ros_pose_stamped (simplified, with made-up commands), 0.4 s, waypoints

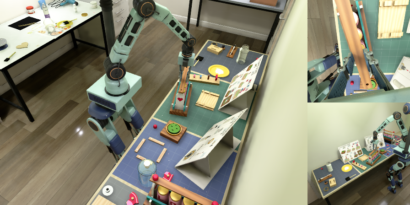R 319 338 214, 0 0 -100, 97 26 0, 28. Base. Camera 702 -795 1141, -34 63 -70, 88 48 1
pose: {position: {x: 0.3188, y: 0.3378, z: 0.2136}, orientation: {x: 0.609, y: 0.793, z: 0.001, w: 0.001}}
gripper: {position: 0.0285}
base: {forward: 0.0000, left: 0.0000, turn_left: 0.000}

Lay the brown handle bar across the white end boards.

pose: {position: {x: 0.3183, y: 0.3374, z: 0.2041}, orientation: {x: 0.610, y: 0.792, z: 0.000, w: 0.004}}
gripper: {position: 0.0001}
base: {forward: 0.0000, left: -0.0001, turn_left: 0.000}
